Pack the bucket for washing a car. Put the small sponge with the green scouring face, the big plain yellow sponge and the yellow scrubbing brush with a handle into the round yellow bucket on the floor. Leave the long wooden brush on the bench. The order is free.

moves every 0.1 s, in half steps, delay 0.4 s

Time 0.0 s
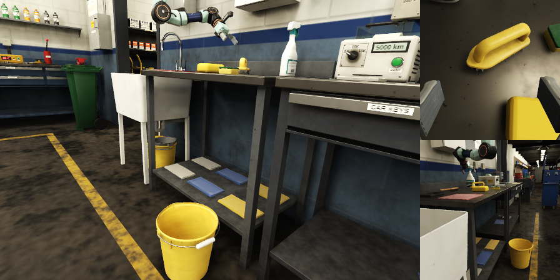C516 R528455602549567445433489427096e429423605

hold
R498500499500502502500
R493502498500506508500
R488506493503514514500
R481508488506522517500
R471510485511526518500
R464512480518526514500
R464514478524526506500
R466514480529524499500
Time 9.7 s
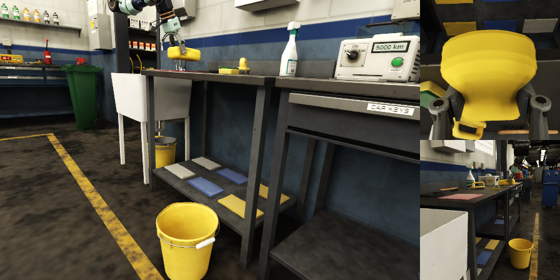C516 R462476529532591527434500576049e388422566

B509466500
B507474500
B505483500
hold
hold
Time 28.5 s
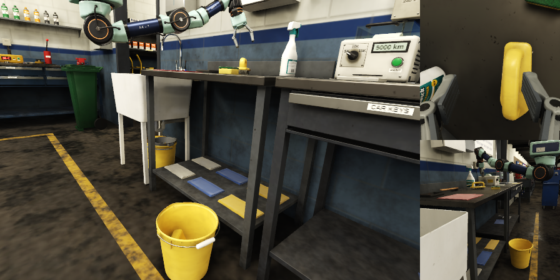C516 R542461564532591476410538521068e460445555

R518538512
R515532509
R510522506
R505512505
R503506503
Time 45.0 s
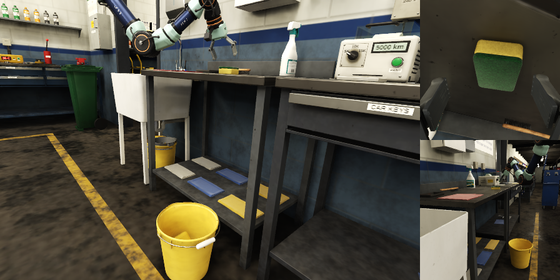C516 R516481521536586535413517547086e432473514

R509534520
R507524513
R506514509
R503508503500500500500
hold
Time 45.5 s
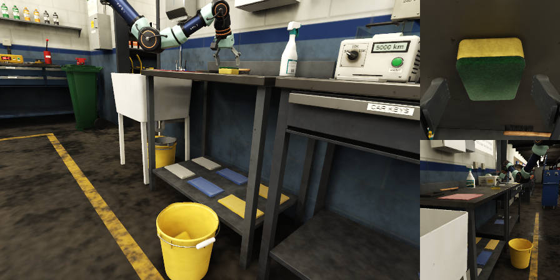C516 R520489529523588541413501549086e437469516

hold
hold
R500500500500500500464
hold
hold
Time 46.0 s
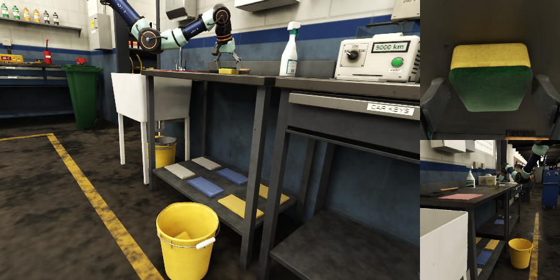C516 R522493531523588541413501549086e437469517

hold
hold
hold
hold
hold
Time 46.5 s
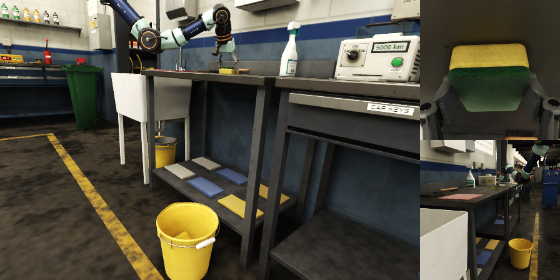C516 R522493531524588541413501549060e437469517

R496486493501504496490
R491468480500508492490
R480454454499514488490
R472448431498520484500
R462452415496520484496
R456462410491516488500
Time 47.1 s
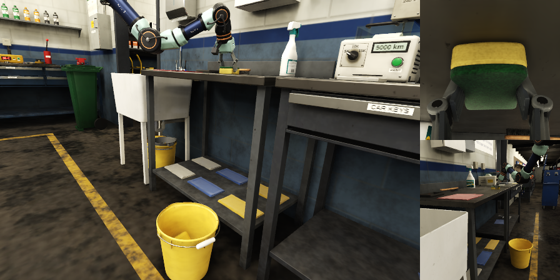C516 R521492531525588541413502550051e437470517

R455478406487512491500
R448494402484508494500
R445516407480506495500
R443536413476502496500
R444558428477498498500
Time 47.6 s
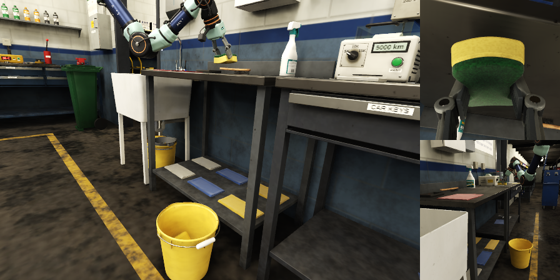C516 R513479512543585532424515563041e429475510

R447576437477496500500
R451588453476494502500
R456596464476492504500
R460602473478490503500
R464604480478486503500
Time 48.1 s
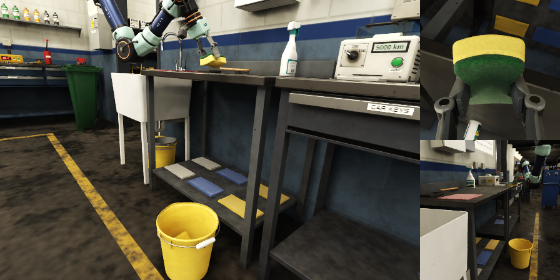C516 R499485488549586515427531561041e416482506

R468608488476484504500
R471610491478484503500
R472612497479482505500
R475612498479480507500
R478612503479480507500
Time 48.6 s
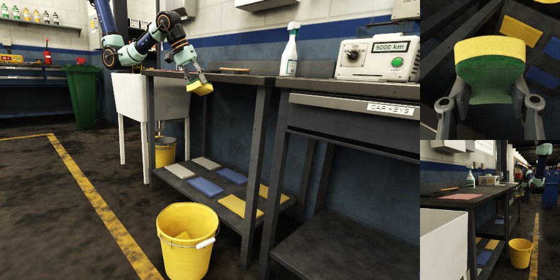C516 R487511478547588502421540547041e399489513

R481610505479480505500
R481610507479478505500
R483612506481478507500
R485612506481478507500
R487608507483480504500
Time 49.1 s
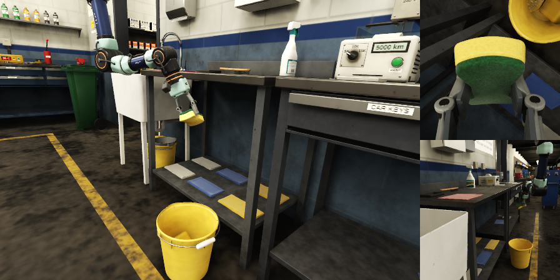C516 R481541477542590492413543524041e389492518

R488608509484482504500
R492610508486484502500
R495604505489490499500
R495586503493494498500
R497562503496496499500
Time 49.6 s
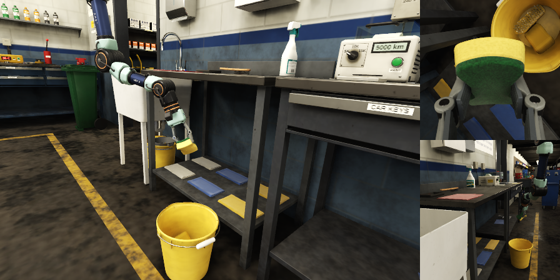C516 R477571478540590485408540499041e390491519

R497540503498498499500
R499518502
hold
hold
hold
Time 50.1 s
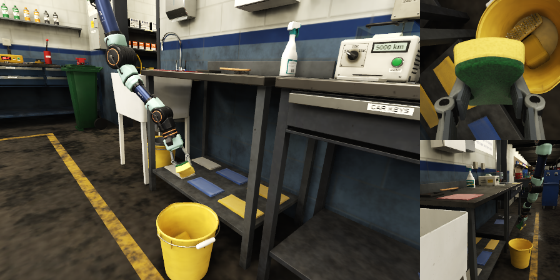C516 R476597479542589481409540487041e406487512

R500502498
R500510498e506506499
R502518500e499520502
R499530502e497532503
R500538500e502538500
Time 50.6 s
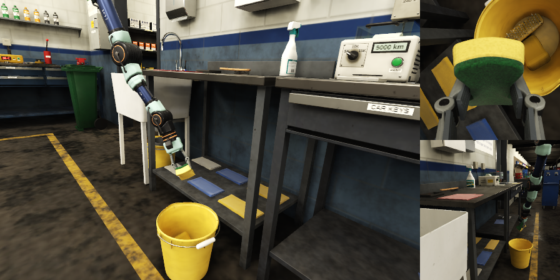C516 R475599480542588481409541487041e411485509

R501546498e537520482
R502554500e539522482
R504552499e511536495
R498552500e500544500
R500552500e500544500
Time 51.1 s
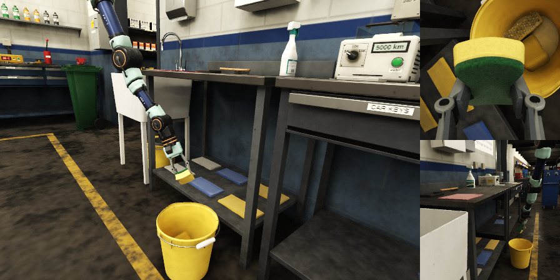C516 R475605480542589481409540487041e412490509

R505548497e500544500
R504548499e500544500
R502552500e506540499
R502552500e499544502
R503550497e497546503
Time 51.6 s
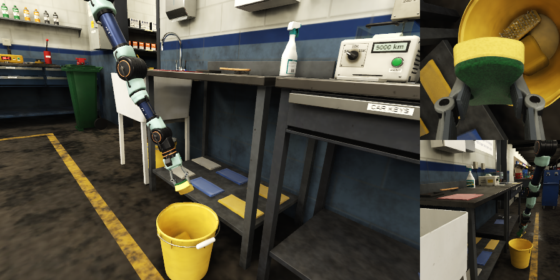C516 R475618480542588481409541487041e417500507

R501550498e498546500
R504552499e500544502
R504548499e500542502
R502550500e500544500
R501548498e500544500
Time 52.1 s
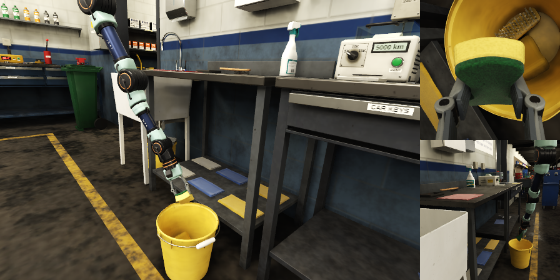C516 R475631480542589481409540487041e417512507

R501550498e500544500
R504550499e500544502
R502550500e499544502
R502546500e500544502
R502536500e460566521
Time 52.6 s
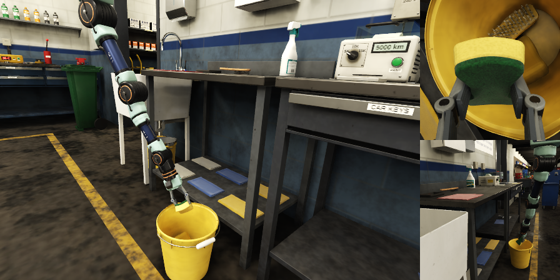C516 R475643480542589481409540487041e417525507

R502524500e460552521
Re485522508
Re500502500
R503500497e502498500
hold
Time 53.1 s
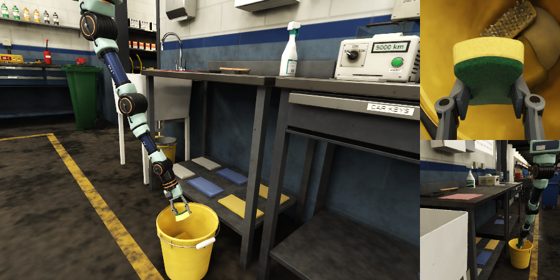C516 R476655479542589481409540487041e414539508

hold
hold
hold
R502500500500500500540
R500500500500500500540
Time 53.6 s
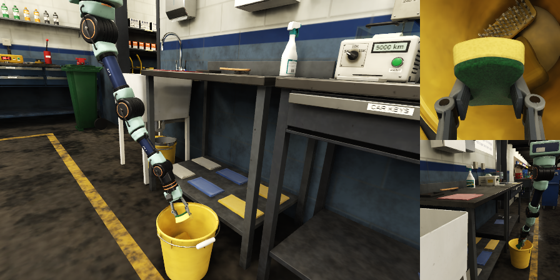C516 R475656480542589481409540487041e412542509

R500500500500500500540
R498500500500500500536
hold
hold
hold
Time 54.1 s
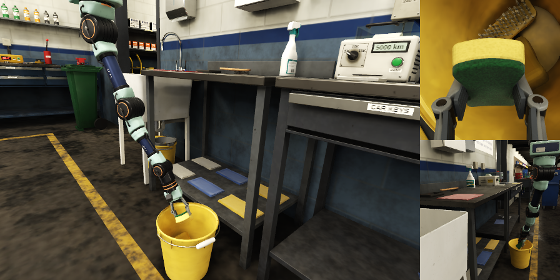C516 R475656479542589481409540487050e412541509

hold
hold
hold
hold
hold
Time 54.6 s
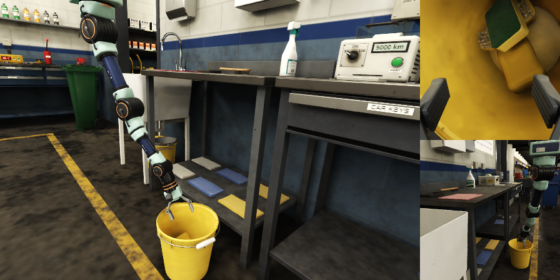C516 R475656479542588481409541487086e411542509

hold
R499486502500500500510
R497466503
R489442505
R489422505
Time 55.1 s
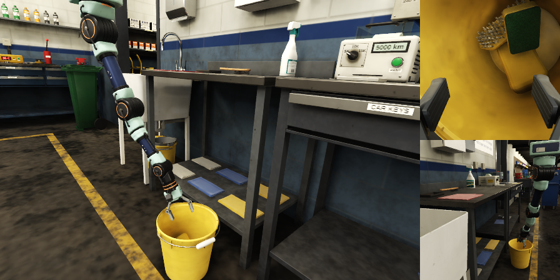C516 R475656480542589481409540487086e411542509

R489406505
R489398507
R489402507
R491414504
R495436503
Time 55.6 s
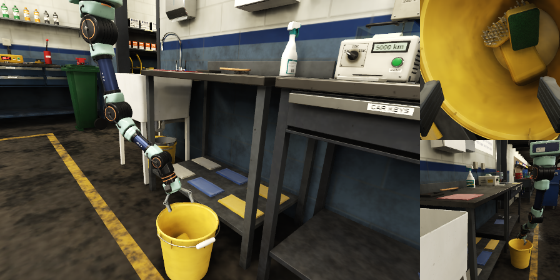C516 R474644480542589481409540487096e393548518

R497460503
R498478500
hold
hold
hold
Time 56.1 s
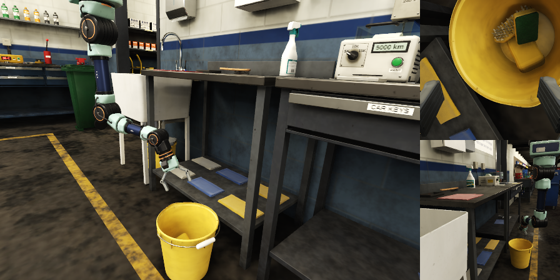C516 R471620482542588480409540487096e379550524

hold
hold
hold
hold
hold
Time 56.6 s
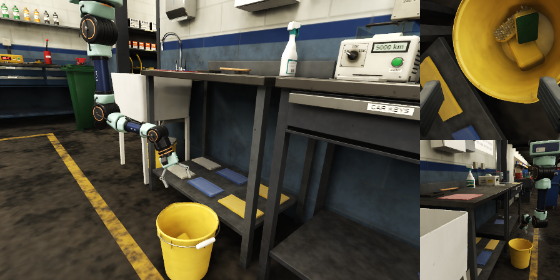C516 R470617482542589481409540487096e378550525

hold
hold
hold
hold
hold
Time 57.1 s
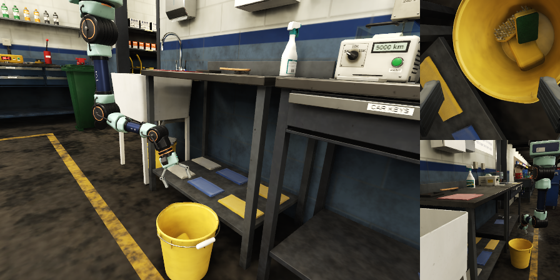C516 R470617482542588481409540487096e378550525

done
